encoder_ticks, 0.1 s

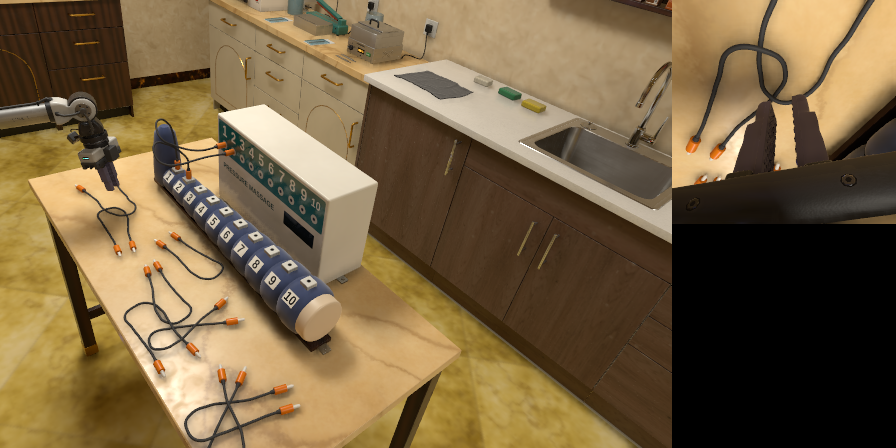R joints -95 78 88 110 -88 -86 37, 626 258 889, 12 -19 -97, 79 62 -3, 15. Torso joints 671. Base. Camera 281 -960 1687, 58 56 -59, 75 -64 13
965,2937,3054,3299,1042,1068,2474,15,671,0,0,2048

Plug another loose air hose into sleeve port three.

953,2906,3085,3292,1081,1094,2515,15,671,0,0,2048
